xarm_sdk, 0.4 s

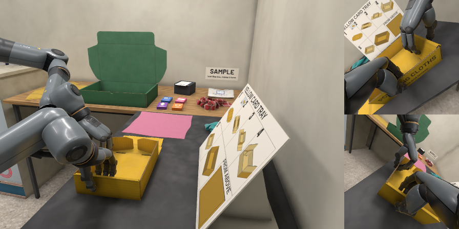R 553 -83 43, 1 7 -100, 22 97 7, 33, tips 17 26 123, 26 75 124, 6 76 124, -15 72 121. L 524 54 38, -5 0 -100, -96 28 5, 0, tips 17 -38 123, 24 -52 123, 6 -52 123, -13 -50 120. Base. Camera 721 -630 444, 7 93 -35, 100 -7 1
right.set_servo_cartesian([553.0, -83.1, 42.8, 175.7, -0.4, 167.1])
right.set_gripper_position(292)
right.move_thumb(17.2, 26.0, 123.0)
right.move_index(26.1, 75.1, 124.3)
right.move_middle(5.6, 75.7, 124.4)
right.move_ring(-14.8, 71.9, 121.2)
left.set_servo_cartesian([524.3, 53.9, 37.6, 177.2, -0.8, -105.9])
left.set_gripper_position(0)
left.move_thumb(17.2, -38.1, 123.0)
left.move_index(24.0, -52.0, 123.5)
left.move_middle(5.6, -52.0, 123.2)
left.move_ring(-12.9, -50.4, 120.3)
base.move(0.0, 0.0, 0.0)

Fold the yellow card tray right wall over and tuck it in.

right.set_servo_cartesian([552.3, -88.5, 35.6, 179.2, -0.5, 167.1])
right.set_gripper_position(280)
right.move_thumb(17.2, 28.0, 123.0)
right.move_index(26.1, 76.1, 124.3)
right.move_ring(-14.8, 70.3, 121.2)
left.set_servo_cartesian([524.4, 53.1, 34.7, 177.0, -0.9, -105.9])
left.move_thumb(21.8, -62.3, 112.9)
left.move_index(22.9, -38.0, 116.6)
left.move_middle(5.6, -49.0, 121.9)
left.move_ring(-12.9, -46.8, 118.6)
